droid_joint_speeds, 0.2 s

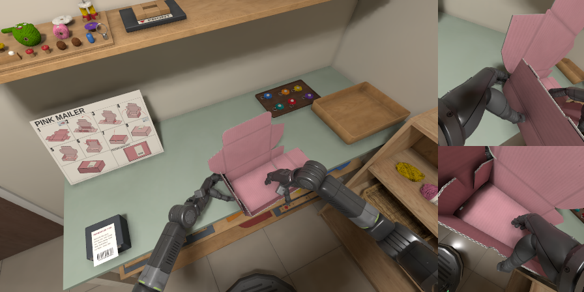R joints 27 29 -34 104 33 -83 26, 452 -155 852, -21 4 -98, 95 24 -19, 96, tips 15 -11 122, 21 106 124, 6 105 126, -13 107 121, -28 104 102. L joints 31 30 -47 85 74 -29 40, 519 29 876, -6 -88 -47, -100 1 10, 96, tips 16 7 124, 22 -104 125, 4 -104 126, -12 -105 122, -28 -103 103. Torso joints 354. Base. Camera 169 130 1640, 58 -13 -80, -28 -96 -4

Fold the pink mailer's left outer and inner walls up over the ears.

[0.16, -0.15, -0.05, -0.36, -0.02, 0.11, -0.11, 0.00, 0.000, 0.000, 0.000, 0.000, 0.000, 0.000, 0.000, 0.000, 0.000, 0.000, 0.000, 0.000, 0.000, 0.000, 0.000, 0.00, 0.00, 0.00, 0.00, 0.00, 0.00, 0.00, 0.01, 0.000, 0.000, 0.000, -0.003, 0.004, 0.005, 0.000, 0.000, 0.000, 0.000, 0.000, 0.000, 0.000, 0.000, 0.000, 0.000, 0.000, 0.000, 0.00]
